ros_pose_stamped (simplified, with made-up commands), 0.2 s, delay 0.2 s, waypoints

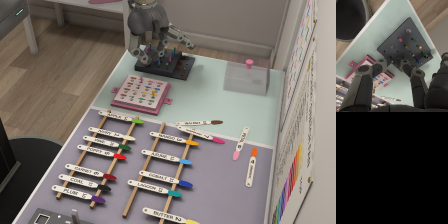R 507 198 53, 6 5 -100, 72 69 8, 3, tips 0 -14 177, 30 124 157, 0 12 179, -30 124 157. Base. Camera 799 -741 739, -18 71 -68, 96 26 3
pose: {position: {x: 0.5066, y: 0.1980, z: 0.0531}, orientation: {x: 0.393, y: 0.919, z: 0.035, w: 0.016}}
gripper: {position: 0.0032}
thumb: {thumb_x: 0.0000, thumb_y: -0.0140, thumb_z: 0.1767}
index: {index_x: 0.0303, index_y: 0.1243, index_z: 0.1570}
middle: {middle_x: 0.0000, middle_y: 0.0124, middle_z: 0.1791}
ring: {ring_x: -0.0303, ring_y: 0.1243, ring_z: 0.1570}
base: {forward: 0.0000, left: 0.0000, turn_left: 0.000}

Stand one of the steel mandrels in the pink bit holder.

pose: {position: {x: 0.5067, y: 0.1981, z: 0.0594}, orientation: {x: 0.391, y: 0.920, z: 0.036, w: 0.017}}
gripper: {position: 0.0008}
thumb: {thumb_x: 0.0000, thumb_y: -0.0124, thumb_z: 0.1763}
index: {index_x: 0.0303, index_y: 0.1208, index_z: 0.1600}
middle: {middle_x: 0.0000, middle_y: 0.0072, middle_z: 0.1773}
ring: {ring_x: -0.0303, ring_y: 0.1208, ring_z: 0.1600}
